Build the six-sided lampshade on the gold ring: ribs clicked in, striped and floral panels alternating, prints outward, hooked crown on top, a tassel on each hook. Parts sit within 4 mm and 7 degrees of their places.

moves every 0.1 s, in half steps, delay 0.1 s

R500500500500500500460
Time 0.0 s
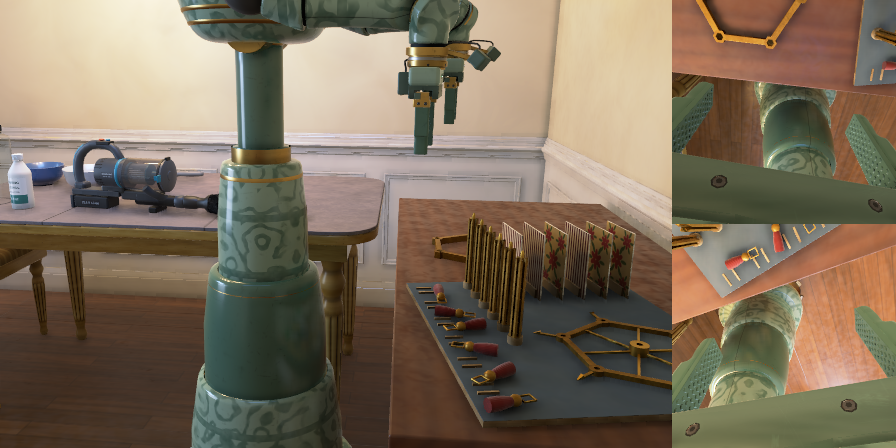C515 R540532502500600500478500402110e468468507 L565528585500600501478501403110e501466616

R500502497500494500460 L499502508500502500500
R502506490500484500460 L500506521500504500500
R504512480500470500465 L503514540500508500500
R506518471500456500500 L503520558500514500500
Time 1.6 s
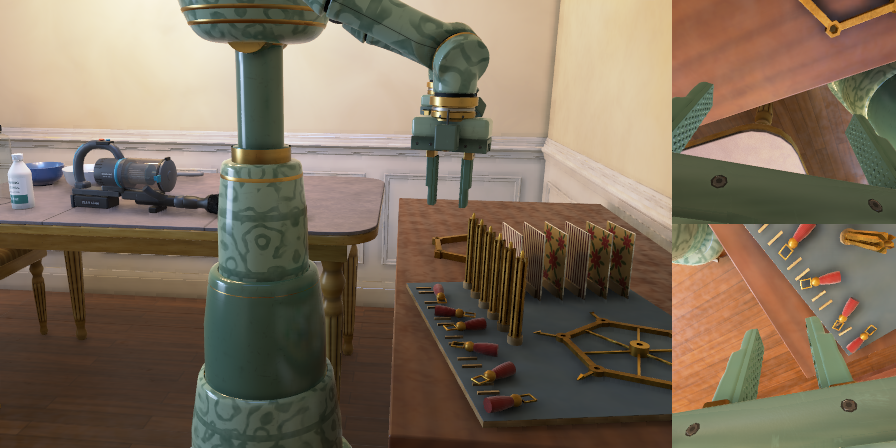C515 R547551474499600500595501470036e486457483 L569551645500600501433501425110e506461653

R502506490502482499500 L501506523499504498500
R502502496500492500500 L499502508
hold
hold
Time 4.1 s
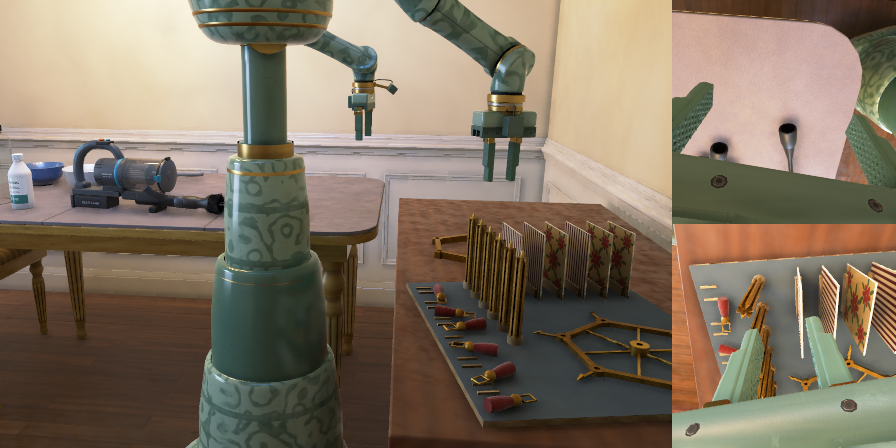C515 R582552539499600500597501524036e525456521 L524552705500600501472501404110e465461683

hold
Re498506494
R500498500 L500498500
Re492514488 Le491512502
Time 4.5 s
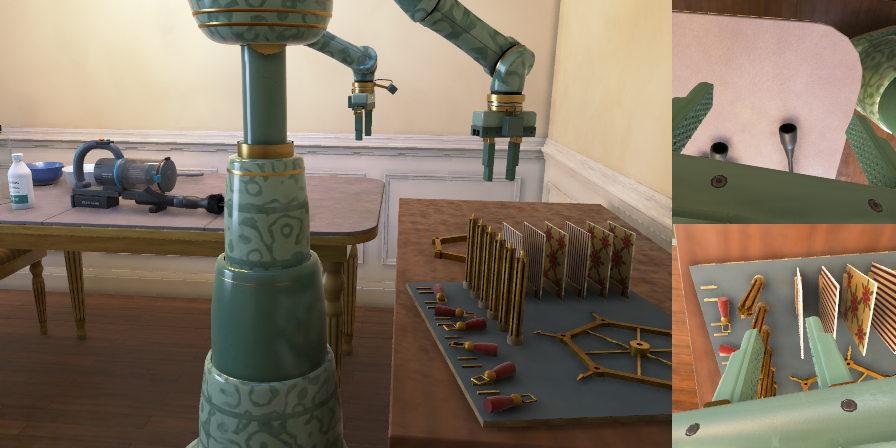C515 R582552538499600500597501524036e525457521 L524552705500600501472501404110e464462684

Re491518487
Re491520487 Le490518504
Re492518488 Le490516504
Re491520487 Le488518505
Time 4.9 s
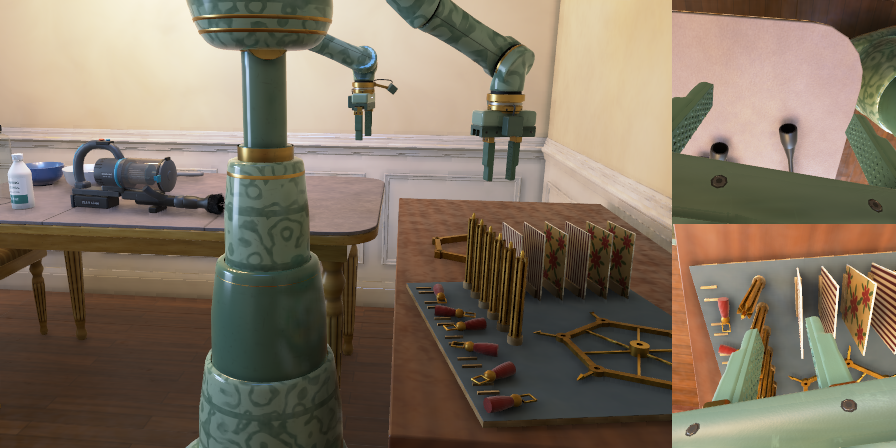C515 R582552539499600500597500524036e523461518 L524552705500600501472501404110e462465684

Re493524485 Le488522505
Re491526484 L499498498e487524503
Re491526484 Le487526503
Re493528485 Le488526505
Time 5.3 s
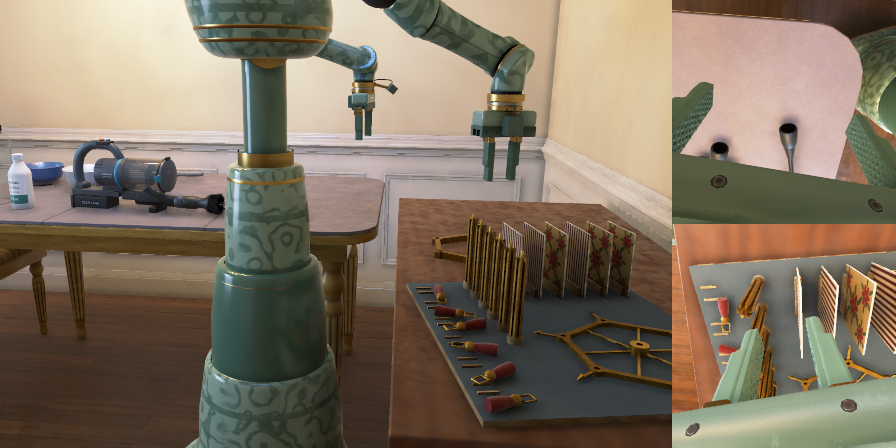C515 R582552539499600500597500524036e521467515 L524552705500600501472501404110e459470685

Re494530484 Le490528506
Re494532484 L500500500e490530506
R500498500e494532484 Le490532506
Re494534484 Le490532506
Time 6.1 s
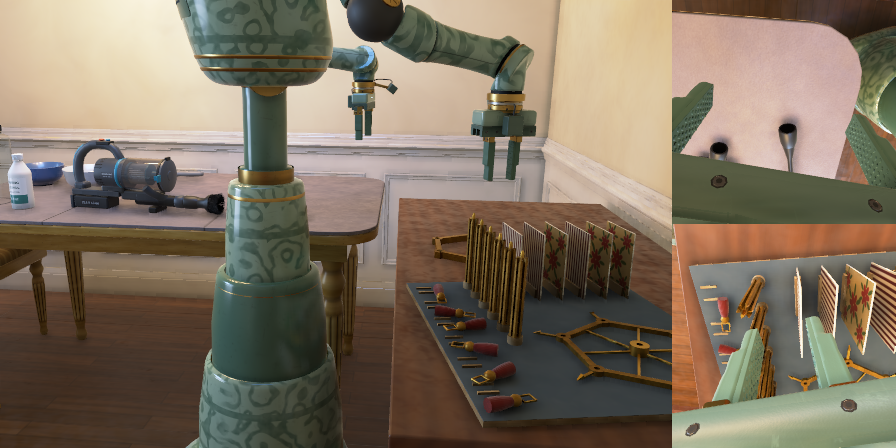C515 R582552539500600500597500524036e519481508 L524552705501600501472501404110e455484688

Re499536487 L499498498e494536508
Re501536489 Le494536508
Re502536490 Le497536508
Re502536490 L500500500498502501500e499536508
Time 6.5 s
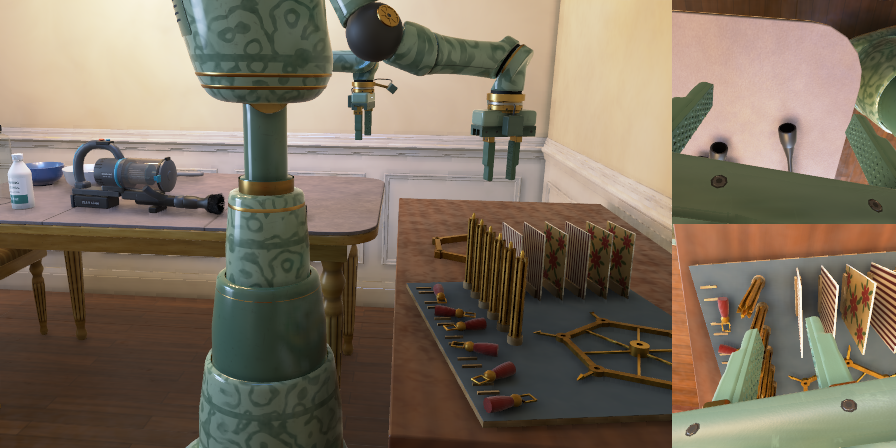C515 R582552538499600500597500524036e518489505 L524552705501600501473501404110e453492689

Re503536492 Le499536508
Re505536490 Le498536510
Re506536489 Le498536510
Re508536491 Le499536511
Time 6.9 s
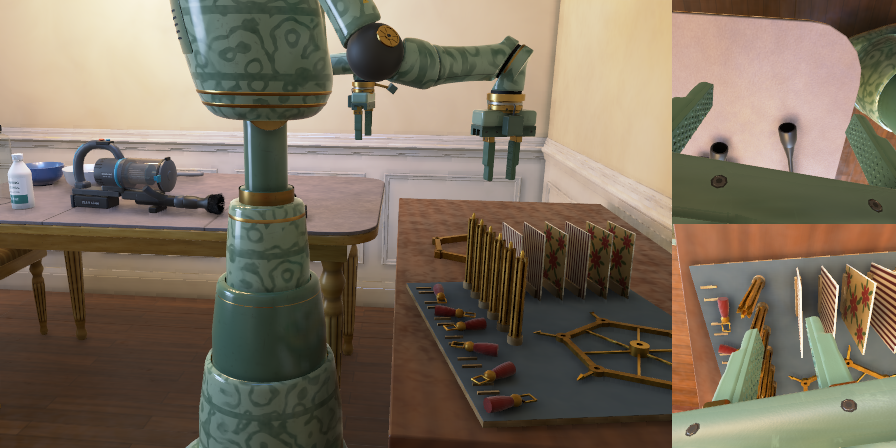C515 R582552538499600500597500524036e519497503 L524552705500600500472500404110e453500691

Re508534491 Le501534513
Re509534492 Le501532513
Re511532491 L499500498e502532514
Re512532490 Le502530517
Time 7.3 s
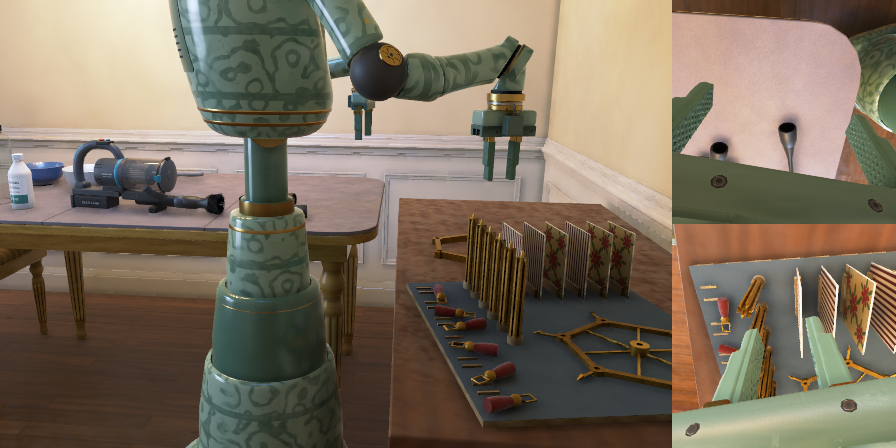C515 R582552538499600500597501524036e521504501 L524552705500600500472500404110e453507694

Re512530490 Le503528521
Re515528490 Le504526523
Re516526488 Le503522524
Re516524488 Le502520527
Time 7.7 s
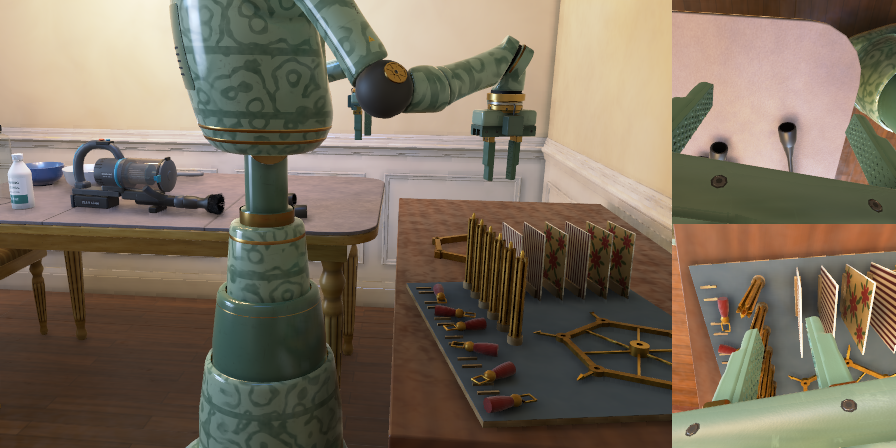C515 R582552538499600500597501524036e524510498 L524552705500600501472501404110e453512699

Re517522486 Le502516530
R500500500e518520484 Le503514531
Re520518483 L500498500e502512533
Re521516482 Le502510533
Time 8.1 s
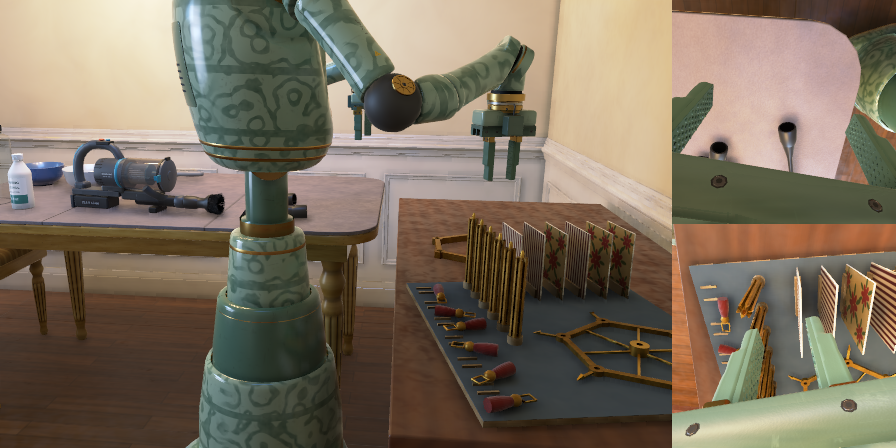C515 R582552538499600500597500524036e527515495 L524552705500600501472501404110e454516706

Re521514482 Le502508533
Re521512482 L499500498e502506533
R500500500e521512482 Le503504531
Re521510482 Le503502531
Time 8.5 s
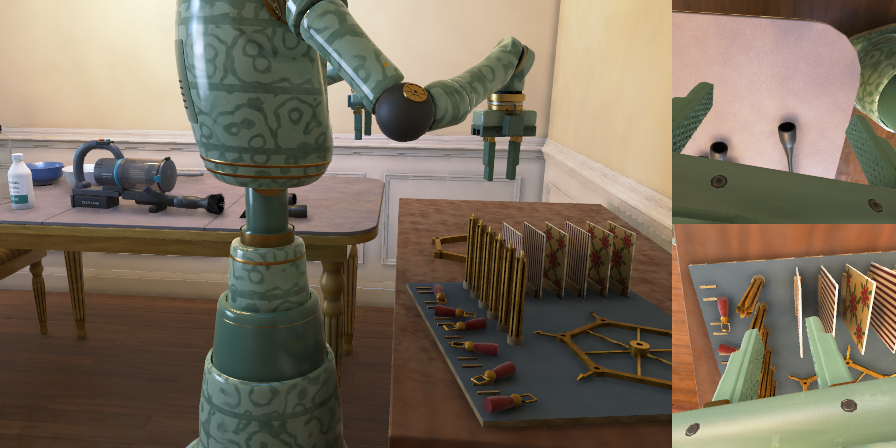C515 R582552538499600500597501524036e532518491 L524552705500600501472501404110e455517712

Re522508483 Le504502529
Re521508484 Le505502527
Re521508484 Le504502526
Re519508486 Le505502524
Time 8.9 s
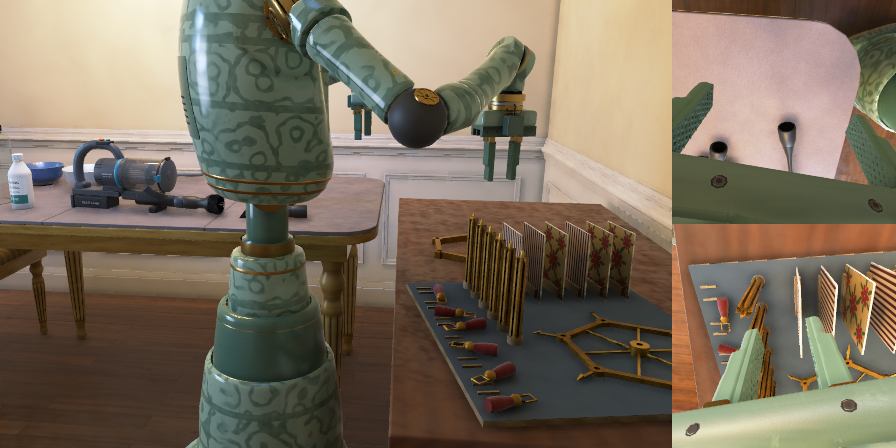C515 R582552538499600500597501524036e536519487 L524552705501600501472501404110e456517719

Re518506487 Le504502520
R500500500e515504490 L499500498e503502516
Re512504492 Le503502513
Re510506494 Le502502511
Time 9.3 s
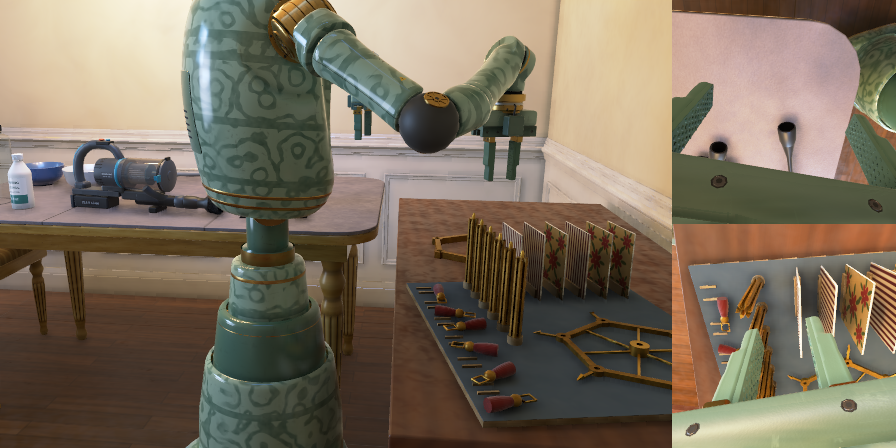C515 R582552538499600500597501524036e540521485 L524552705501600500472501404110e456518722

Re509506495 Le504500510
Re509504495 Le502500509
R500502500e506502495 Le501502507
Re506502495 Le502502506
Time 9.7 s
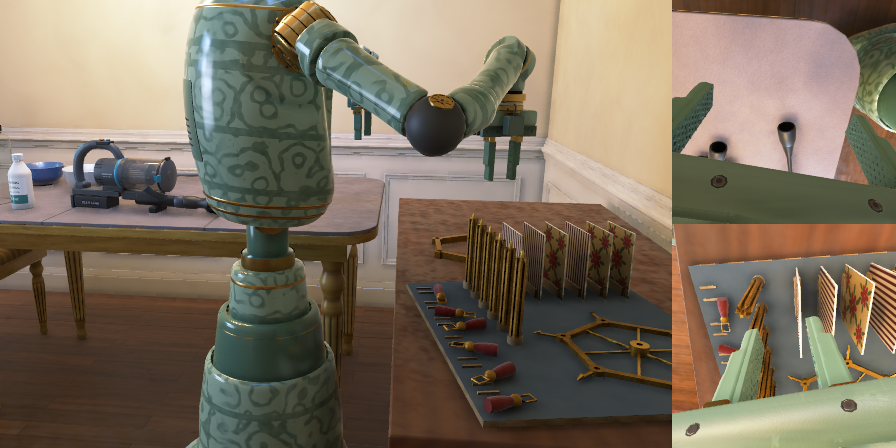C515 R582552538499600500597501524036e542521484 L524552705500600500472501404110e457518724

hold
Re503504497 Le501502504
L497502500
hold
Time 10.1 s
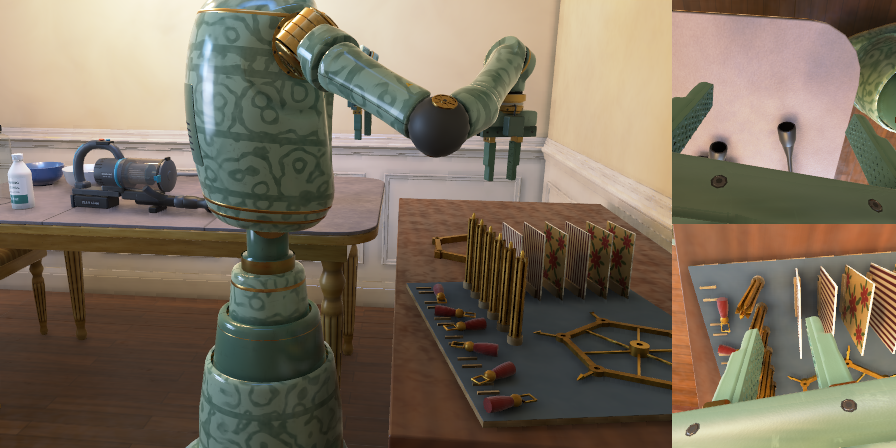C515 R582552538499600500597501524036e543522483 L524552705501600500472500404110e457518725

L500500500
hold
hold
hold
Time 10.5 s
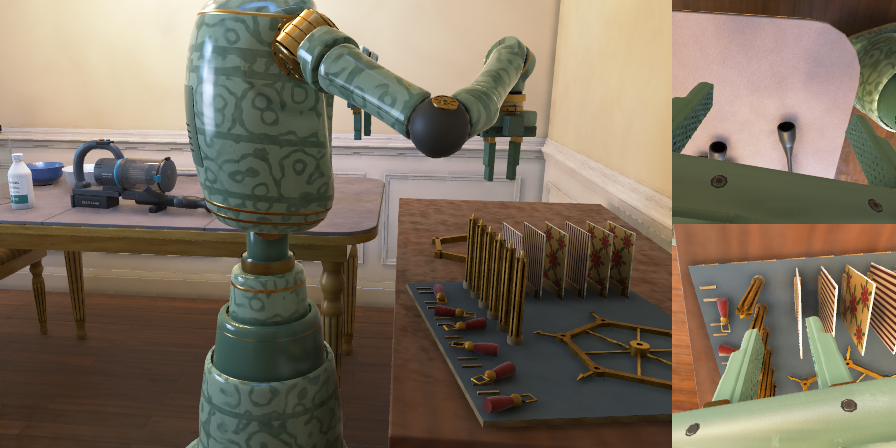C515 R582552538499600500597501524036e543522483 L524552705500600500472500404110e457518725

R500498500e503500497 L500498500e501498504
Re505502496 Le502498506
Re508502493 L499498498e502498509
R497498500e510504494 Le502498509
Re512504492 Le504500510
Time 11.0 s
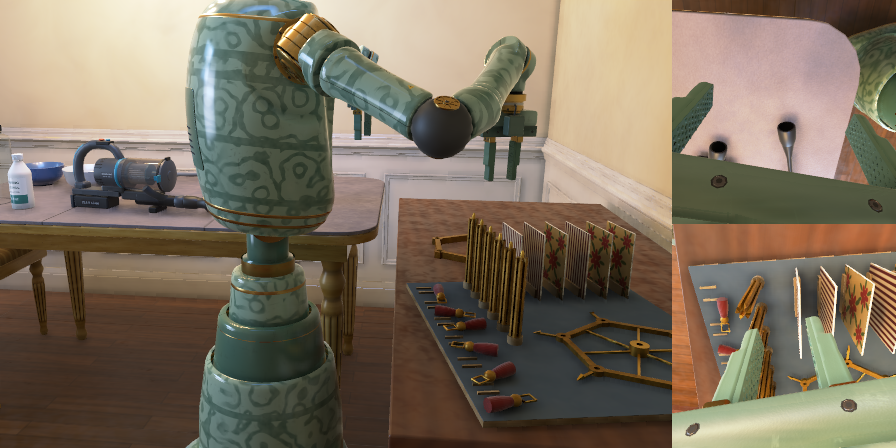C515 R582552538499600500597501524036e544522482 L524552705500600500472500404110e458518727

R500498500e515504493 Le505498512
Re518506493 L498498501e503498513
Re516508494 Le504500510
Re513508494 L499498498e504500510
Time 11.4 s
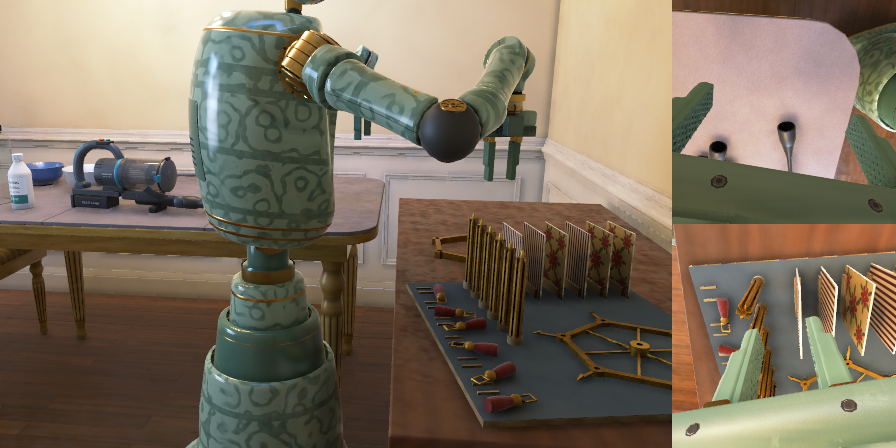C515 R582552538499600500597501524036e548524481 L524552705500600500472501404110e458518729

Re513506494 L499498498e504500507
Re513508494 Le504500507
R500500500e513508497 L500500500e502500506
Re510508496 Le501502504
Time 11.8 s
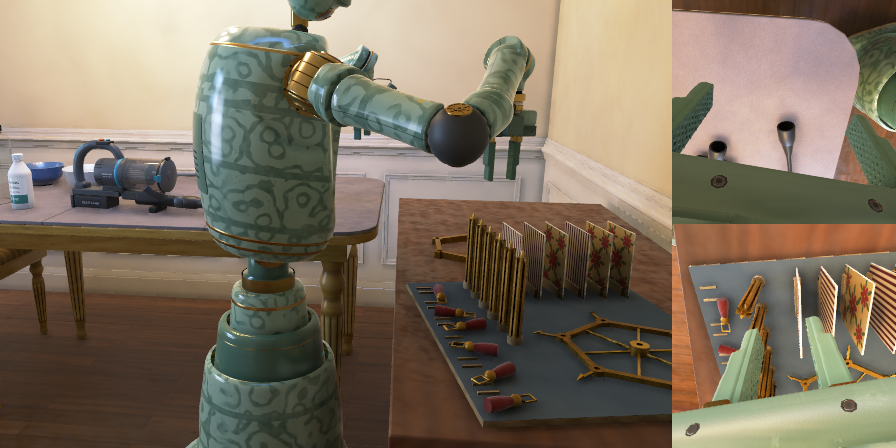C515 R582552538499600500597501524036e551525480 L524552705501600500472501404110e459517731

Re509506498 L499502498e503504503
hold
R500502500
hold
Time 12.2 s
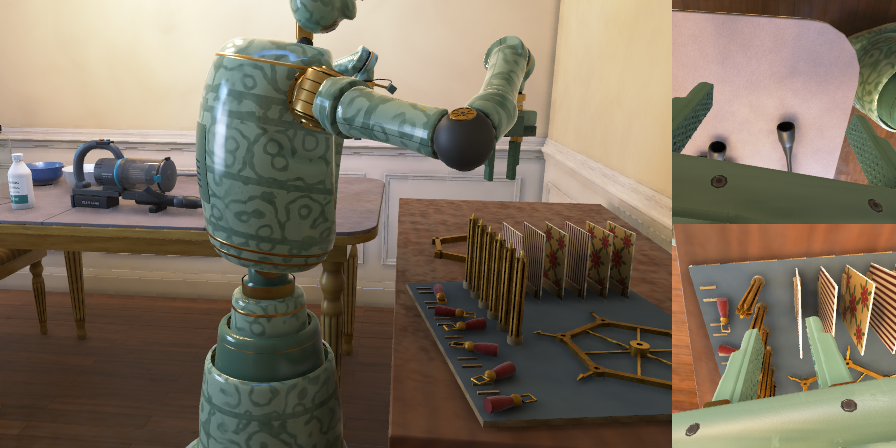C515 R582552538499600500597501524036e552526480 L524552705500600500472500404110e459518731

hold
hold
R493502498500510500500
R486504496500522500500e490484485
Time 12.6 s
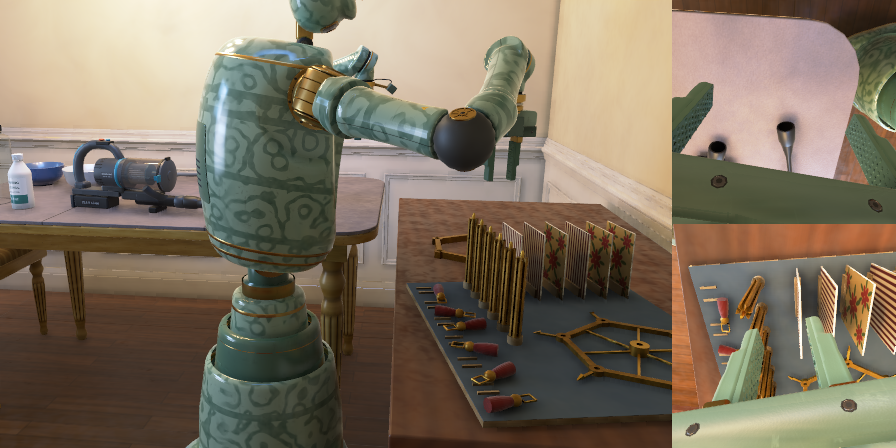C515 R582552538499600500597501523036e551526479 L524552705500600500472500404110e459518731

R476506494500538500500e482474476
R471508494500550497500e476476476
R468510491500560497500
R468514491500562500500
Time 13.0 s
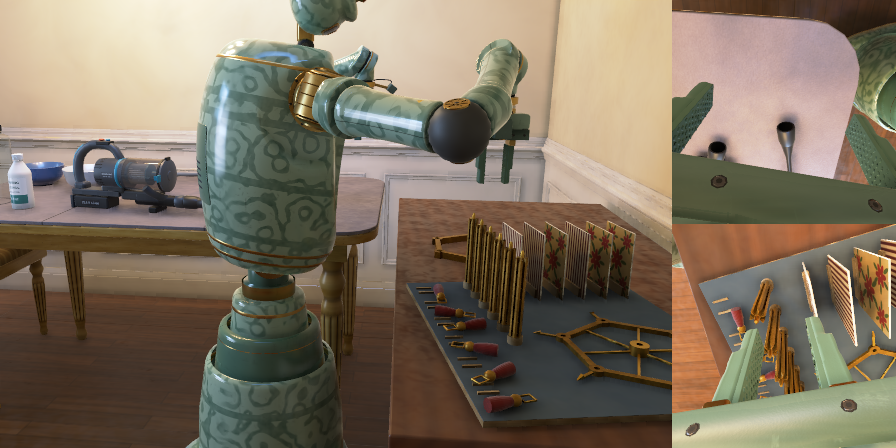C515 R577554537500600500600500493036e547521474 L524552705500600500472500404110e459518731

R469526492501554502500
R473536494500540500500
R480540496500522500500
R490536498
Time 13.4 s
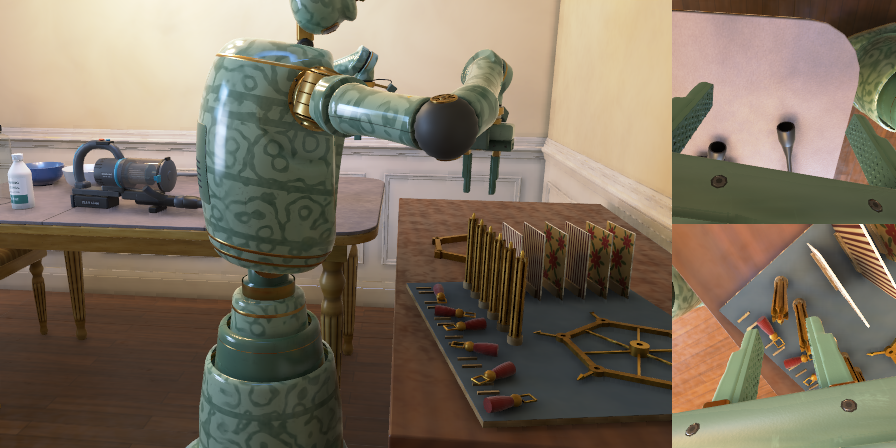C515 R571560536501600500591499458036e542521471 L524552705500600500472500404110e459518731

R496522498
hold
R500500500
hold
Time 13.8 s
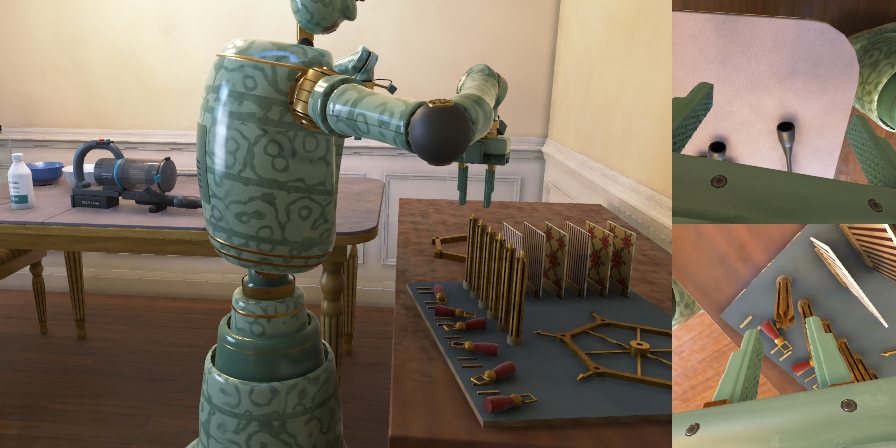C515 R570564535500600500590500457036e541522470 L524552705500600500472500404110e459518731

R500502500
R499516498
R497534497
R497552497
R499560498
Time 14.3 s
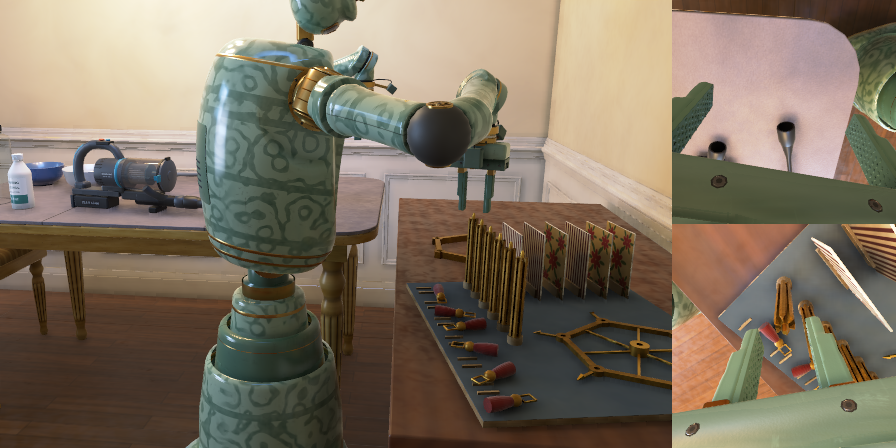C515 R570569535500600500590500457036e540524470 L524552705500600500472500404110e459518731

R499552498
R499538498
R499520498
R500506500
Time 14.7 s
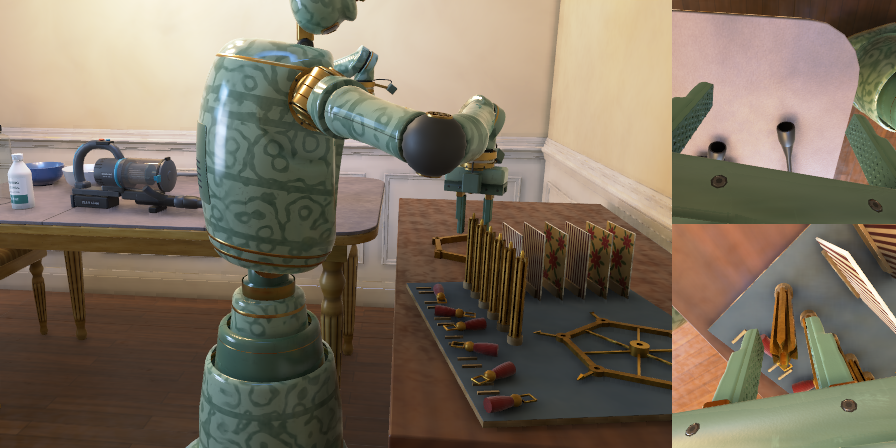C515 R570579535500600500590500457036e538527470 L524552705500600500472500404110e459518731

hold
hold
R500498500500500500464
hold
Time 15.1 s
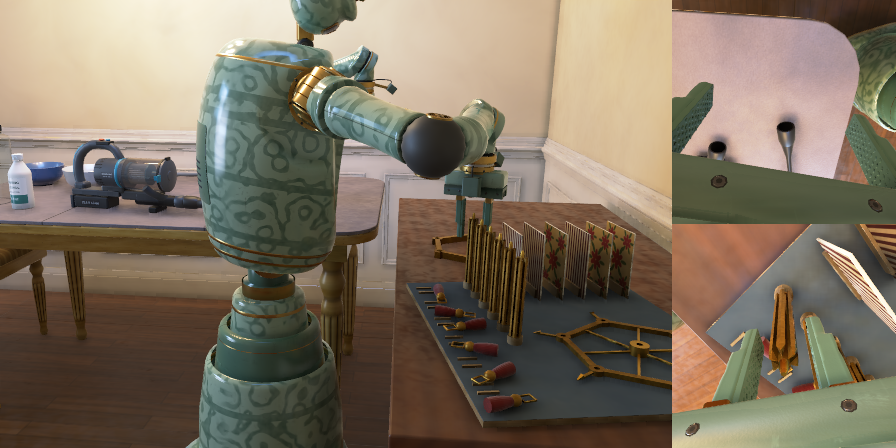C515 R570580535500600500590500457025e538527470 L524552705500600500472500404110e459518731

hold
hold
R497498500
R500484500
R501466504
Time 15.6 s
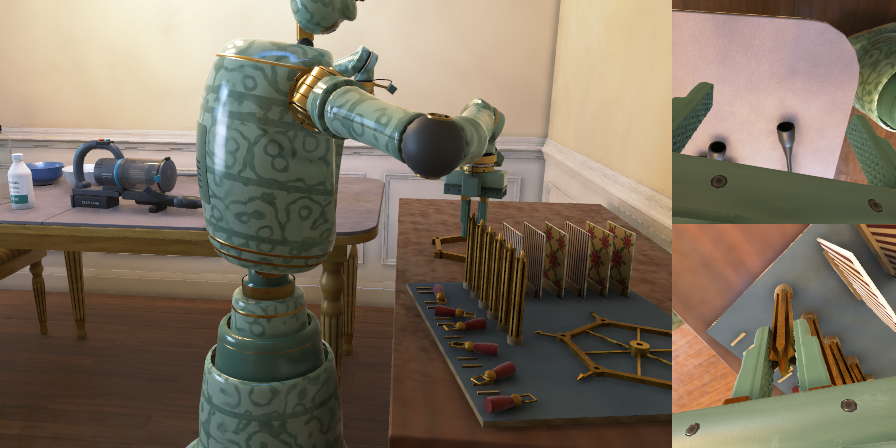C515 R570578535500600500590500457017e539527470 L524552705500600500472500404110e459518731

R508460530500502500500
R514464562500504500500
R522478592500504500500
R526492610500506500500
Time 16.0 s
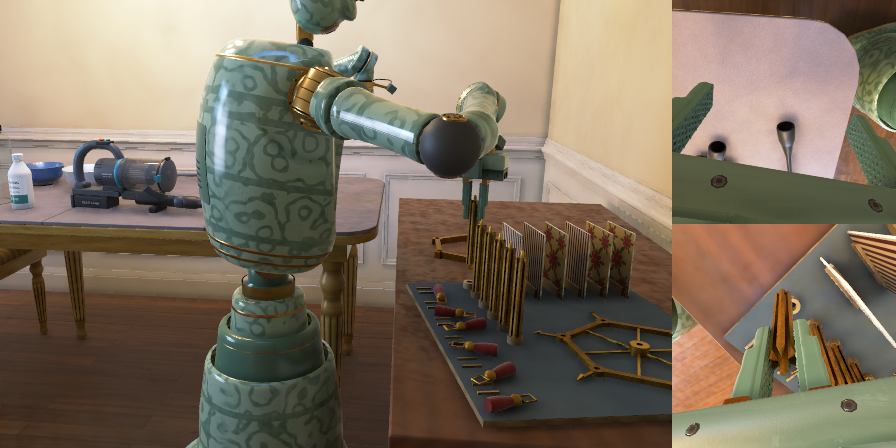C515 R574571550500600500589500454017e551529479 L524552705500600500472500404110e459518731

R527498617500506500500
R526498618502506499500
R526500618502508499500e562512611
R527500617502508499500e552510614
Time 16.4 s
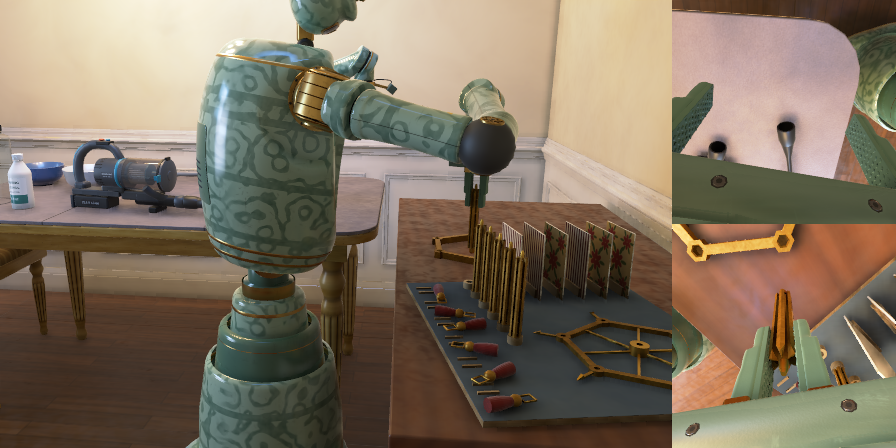C515 R579571572500600499587500450017e567531502 L524552705500600500472501404110e459518731

R529500618502506499500e542504615
R529500618502506499500e532502616
R527498620503506500500e522502616
R526500618503506500500e512502617
